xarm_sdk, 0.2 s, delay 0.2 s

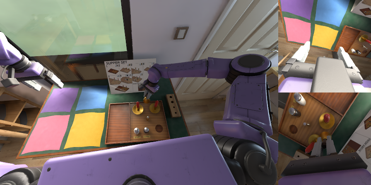R 437 -110 184, -15 21 -97, 80 60 0, 17. L 441 387 395, 0 0 -100, 0 -100 0, 94. Base. Head -8 58. Camera 119 -10 760, 53 -7 -85, -14 -99 0
right.set_servo_cartesian([437.4, -110.4, 184.4, 179.8, -14.7, 127.0])
right.set_gripper_position(151)
left.set_servo_cartesian([440.8, 387.0, 394.9, 179.9, 0.0, 0.0])
left.set_gripper_position(850)
base.move(0.0, 0.0, 0.0)
head.move(-7.9, 58.0)

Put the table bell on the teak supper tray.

right.set_servo_cartesian([352.5, -108.0, 184.2, 179.8, -14.8, 140.2])
right.set_gripper_position(1)
left.set_servo_cartesian([440.7, 387.2, 394.9, 180.0, 0.0, 0.0])
base.move(0.2, 0.1, 0.0)
